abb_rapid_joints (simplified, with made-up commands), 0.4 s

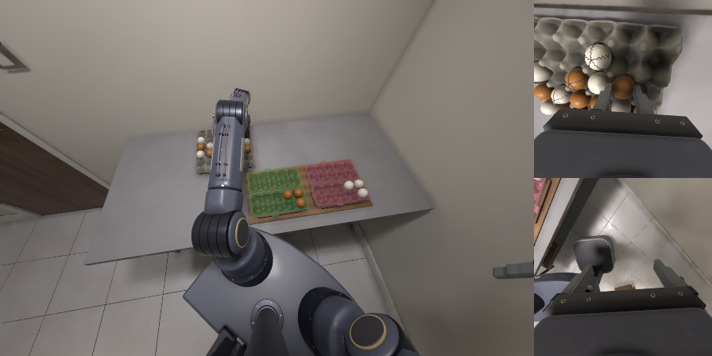R joints 19 -5 0 100 -19 79 -17, 326 -396 1156, 0 0 -100, 0 -100 0, 110. L joints 28 65 -22 38 -10 68 13, 528 591 858, -15 16 -97, 68 -70 -22, 38. Torso joints 568. Base. Head 35 58. Camera 29 40 1567, 43 30 -85, 57 -82 0
T_ROB_R: MoveAbsJ [19.3,-5.2,-0.3,99.7,-19.2,79.2,-17.1], v10, fine, tool0;
T_ROB_R: g_MoveTo 110.0;
T_ROB_L: MoveAbsJ [27.9,65.2,-21.9,38.2,-9.8,68.4,12.7], v10, fine, tool0;
T_ROB_L: g_MoveTo 38.2;
Set_torso [567.9];
Set_base [0.0,0.0,0.0];
Set_head [35.0,58.0];

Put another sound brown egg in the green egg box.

T_ROB_L: MoveAbsJ [27.9,64.8,-21.9,38.2,-9.9,68.8,12.5], v10, fine, tool0;
T_ROB_L: g_MoveTo 35.2;
